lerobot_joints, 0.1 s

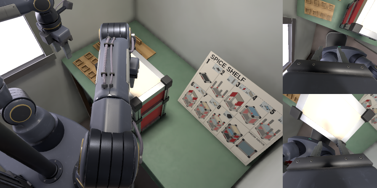R joints -78 5 -42 101 -13 83 11, 327 -89 1132, 6 3 -100, 46 -89 0, 52. L joints -10 -6 19 104 -16 92 29, 300 169 1145, 0 0 -100, 0 -100 0, 48. Torso joints 496. Base. Camera 13 -394 1746, 43 31 -85, 59 -81 0
{"right_j1.pos": -78.3, "right_j2.pos": 5.4, "right_j3.pos": -42.3, "right_j4.pos": 101.5, "right_j5.pos": -13.2, "right_j6.pos": 82.7, "right_j7.pos": 10.8, "right_grip.pos": 48, "left_j1.pos": -9.6, "left_j2.pos": -5.5, "left_j3.pos": 19.2, "left_j4.pos": 103.5, "left_j5.pos": -15.8, "left_j6.pos": 91.5, "left_j7.pos": 29.2, "left_grip.pos": 44, "t1.pos": 495.6, "forward.pos": 0.0, "left.pos": 0.0, "turn_left.pos": 0.0}

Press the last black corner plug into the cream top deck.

{"right_j1.pos": -78.6, "right_j2.pos": 1.4, "right_j3.pos": -42.7, "right_j4.pos": 102.3, "right_j5.pos": -16.2, "right_j6.pos": 86.5, "right_j7.pos": 19.7, "right_grip.pos": 48, "left_j1.pos": -9.6, "left_j2.pos": -5.5, "left_j3.pos": 19.2, "left_j4.pos": 103.5, "left_j5.pos": -15.8, "left_j6.pos": 91.5, "left_j7.pos": 29.3, "left_grip.pos": 44, "t1.pos": 495.6, "forward.pos": 0.0, "left.pos": 0.0, "turn_left.pos": 0.0}
